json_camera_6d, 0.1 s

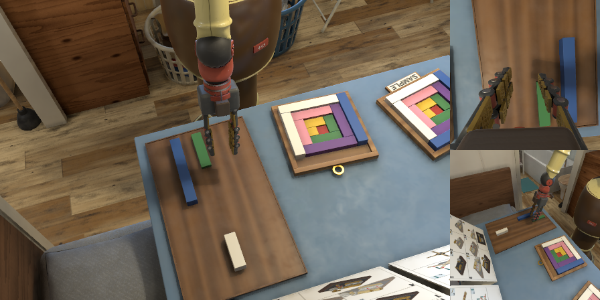R -7 -11 1119, 6 75 66, -97 20 -15, 44. Camera 1046, -6 -55 -84
{"arm": {"position": [-0.007, -0.011, 1.119], "rotation": [0.245, 0.626, -0.740, -0.968, 0.203, -0.149], "gripper": 0.044}}

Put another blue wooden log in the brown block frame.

{"arm": {"position": [-0.017, -0.009, 1.122], "rotation": [0.248, 0.653, -0.715, -0.967, 0.208, -0.145], "gripper": 0.044}}
